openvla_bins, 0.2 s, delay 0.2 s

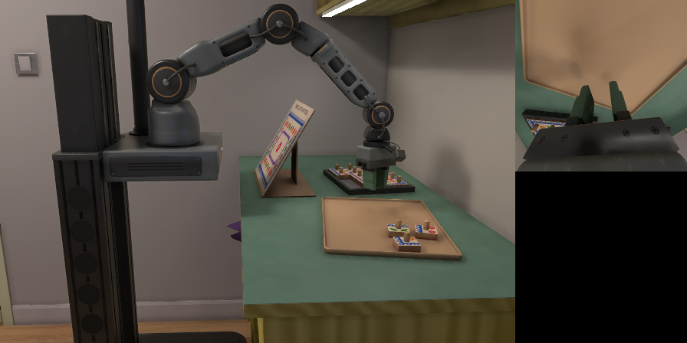R 317 33 1202, 2 98 21, -88 12 -47, 28. Base. Camera 406, 0 -97 -24

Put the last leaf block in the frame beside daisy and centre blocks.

131 137 90 130 163 136 75 128 128 128
